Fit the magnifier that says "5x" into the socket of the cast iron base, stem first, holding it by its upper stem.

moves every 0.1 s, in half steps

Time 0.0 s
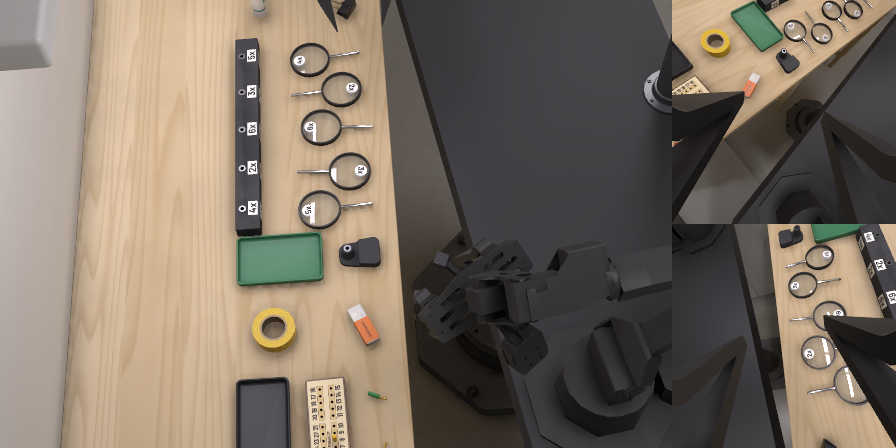C562 R485837514511572431401504488066 L508826404459574553577497564066

R499486498496500501500 L498494501501500502479
L492494510499504504500
L481496524497512505500
L469504546494526508500
L454514568492540508500
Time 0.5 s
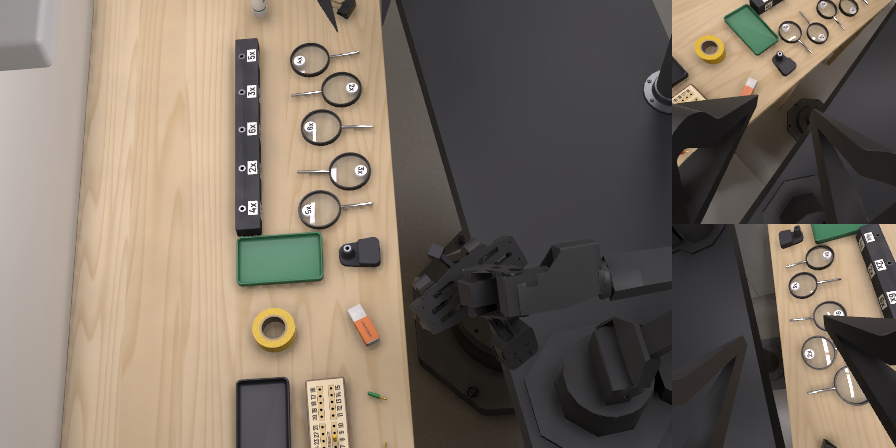C562 R485837514511571431401504488066 L506827408461574555581500558045

L444524592488554509500
L438534610487566512500
L435542621485574512500
L436546623485578512500
L438546618484580510500
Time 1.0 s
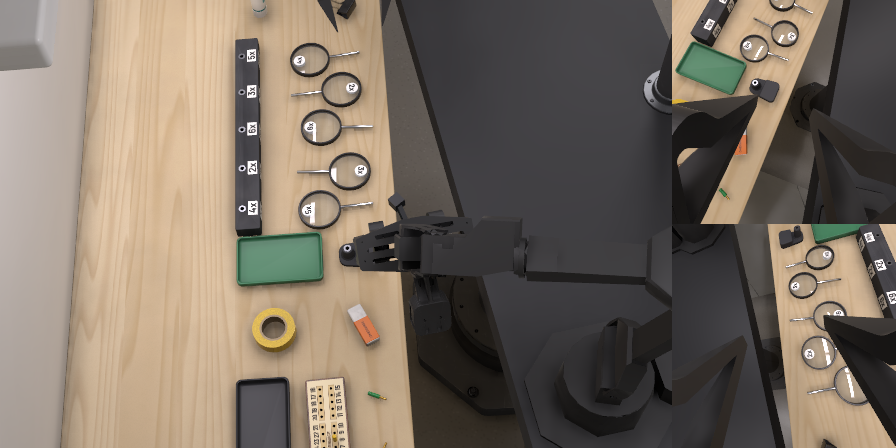C562 R485837514511571431401504488066 L496835428483578560598509516045

L445546610484580510500
L448546601484582510500
L452548592484582510500
L456550584484580510500
L459550577484580510500
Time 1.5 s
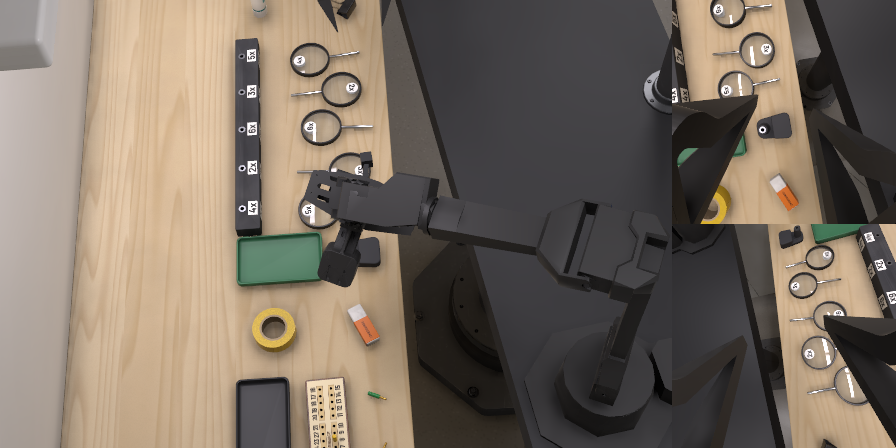C562 R485837514511571431401504488066 L486845445509585553591514462045

L463550570484580510500
L466548565484580510500
L469550556484580510500
L472550551484580510500
L476550542485578512500
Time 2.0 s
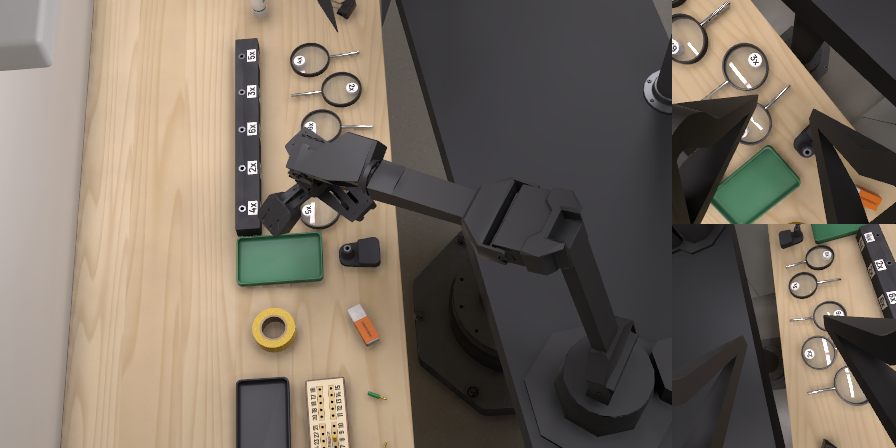C562 R485837514511571431401504488066 L480856456527591533557512419045

L480550532485578512500
L485544523486570510500
L488538516488562509500
L490528511490550509500
L494518508492538508500
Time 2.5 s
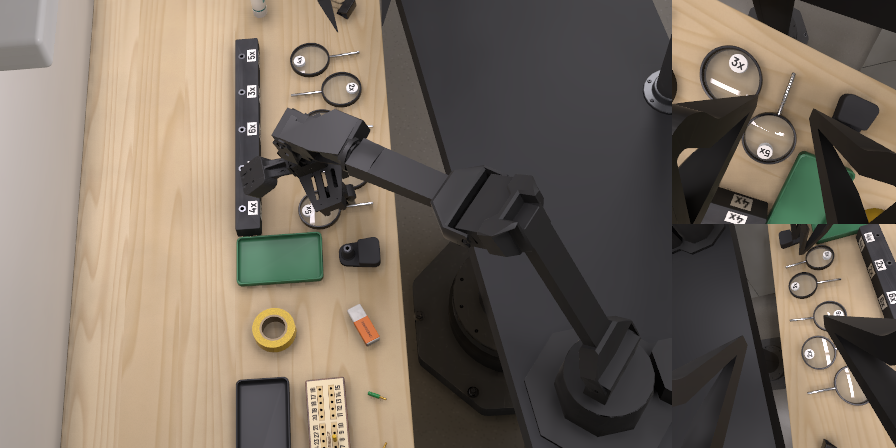C562 R485837514511571431401504488066 L478866459532594512518506402045

L496508507495524505500
hold
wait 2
L497492503503502503472
L496504501502502501500
L495520497502502499500
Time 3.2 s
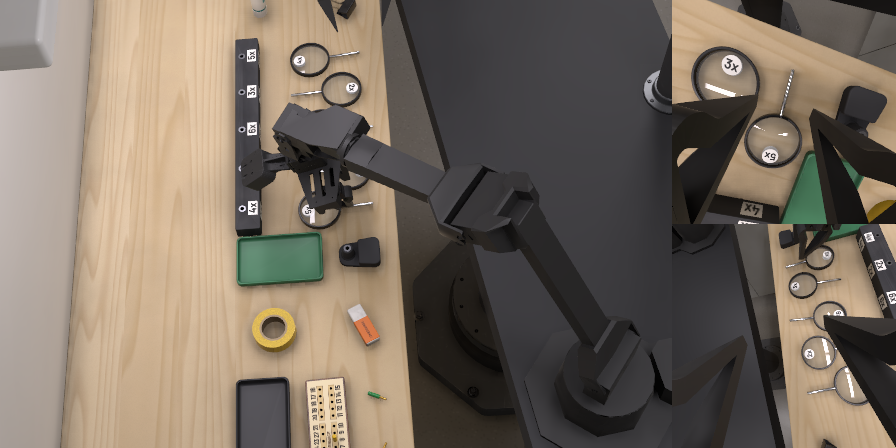C562 R485837514511571431401504488066 L478868459531595507510504401045

L497538495501500498500
L497546495503500495500
L497542497
L496532499503500497500
L496520499
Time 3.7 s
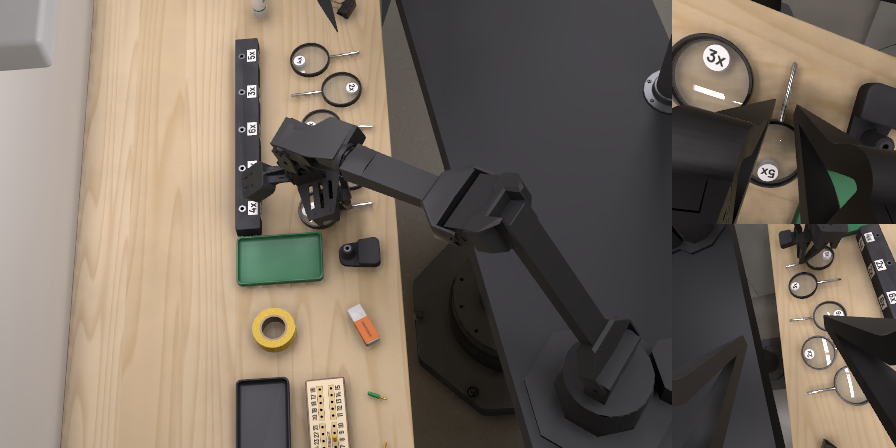C562 R485837514511571431401504488066 L478876459534594508509505401017

hold
L498502501
hold
L498496501501500502483
hold
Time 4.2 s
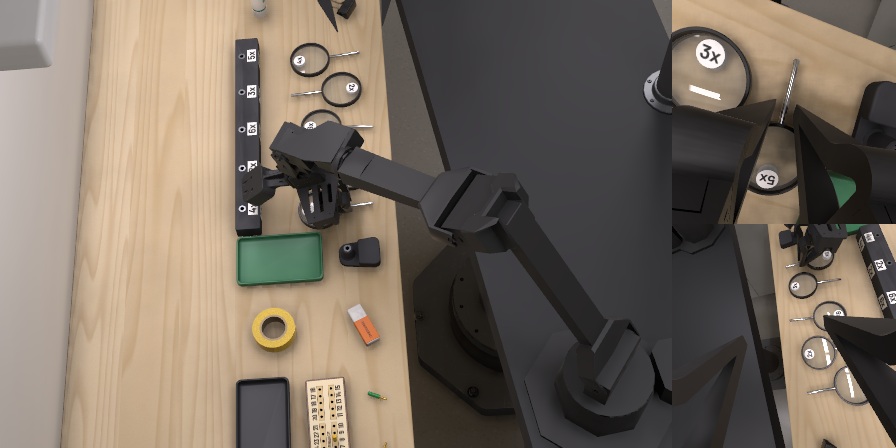C562 R485837514511571431401504488066 L477877458534594508510505401004

L499496502502502501500
L499498502
hold
hold
L497472503503500512500
L497446503504500522500
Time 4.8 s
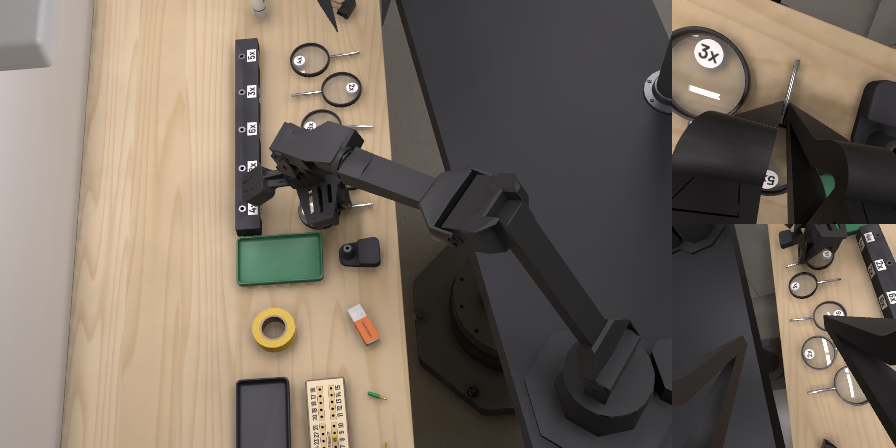C562 R485837514511571431401504488066 L477877458534594508509505401004

L496428499501500535500
L496408493500500548500
L498394484500500560500
L500392475500500570500
L501394467498500577500
